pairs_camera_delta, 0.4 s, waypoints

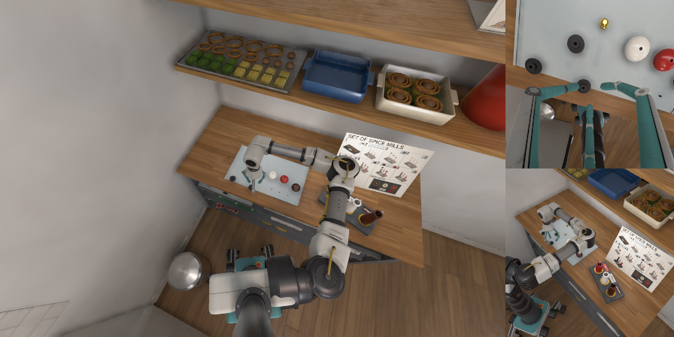R 8 89 1030, 2 48 88, 83 48 -28, 50, tips 0 -31 199, 27 16 200, -28 16 199. Base. Camera 1011, 0 -48 -88

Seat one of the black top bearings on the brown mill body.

position x=-15 y=+1 z=+5 rotation rx=+0.2 ry=-0.4 rz=+0.2 grip=-1 thumb thumb_x=+0 thumb_y=+0 thumb_z=+0 index index_x=+0 index_y=+0 index_z=+0 middle middle_x=+0 middle_y=+0 middle_z=+0 | base forward=+0 left=+0 turn_left=+0.0
